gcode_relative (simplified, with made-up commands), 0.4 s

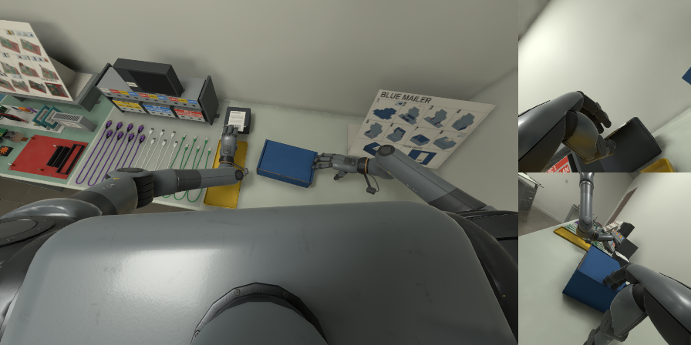R 366 -305 871, 9 27 -96, 47 84 28, 96, tips 17 -11 123, 29 104 124, 6 105 124, -18 105 121. L 577 87 879, 88 -10 -47, -46 6 -88, 21, tips 17 -28 124, 25 -66 125, 6 -65 125, -14 -66 121. Base. Head -3 69. Camera 104 -2 1568, 36 -2 -93, -5 -100 0

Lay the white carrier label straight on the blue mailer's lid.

T1 G91 G1 X0.0 Y0.0 Z0.0 A0.0 B0.0 C0.0 S83.8
T1 M100 (middle) 0.0 0.0 0.9
T2 G91 G1 X20.1 Y-3.0 Z-2.3
